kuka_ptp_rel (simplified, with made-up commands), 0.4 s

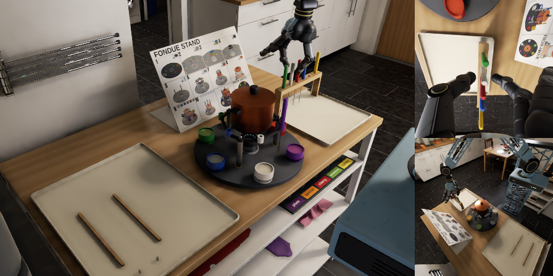R joints 50 46 16 86 -13 47 -24, 659 -489 195, 5 0 -100, 99 -11 6, 34, tips 0 -29 176, 30 122 159, 0 27 178, -30 122 159. Torso joints 643. Camera 71 637 727, 55 -61 -57, -74 -67 0

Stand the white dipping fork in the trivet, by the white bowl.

GRIP(22.4)
SET_thumb({thumb_x 0.0, thumb_y 7.5, thumb_z -0.1})
SET_middle({middle_x 0.0, middle_y -6.5, middle_z 0.2})
SET_ring({ring_x 0.0, ring_y -0.5, ring_z 1.4})
